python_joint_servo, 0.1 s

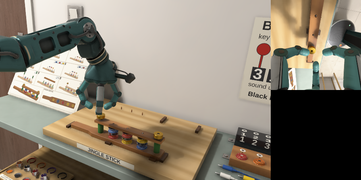R joints 5 19 83 -10 -68 -163, 525 -50 118, -7 3 -100, -93 35 8, 40, tips 0 -28 136, 25 14 136, -24 14 137. Torso joints 827. Base. Camera 16 -461 414, 82 46 -33, 50 -86 5
arm.servo_j([0.079, 0.329, 1.447, -0.172, -1.189, -2.847])
arm.gripper.move(0.040)
arm.move_thumb(0.000, -0.028, 0.136)
arm.move_index(0.025, 0.014, 0.136)
arm.move_middle(-0.024, 0.014, 0.137)
torso.move(0.827)
base.move(0.000, 0.000, 0.000)

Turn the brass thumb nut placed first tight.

arm.servo_j([0.079, 0.341, 1.422, -0.174, -1.180, -2.844])
base.move(-0.002, 0.000, 0.000)
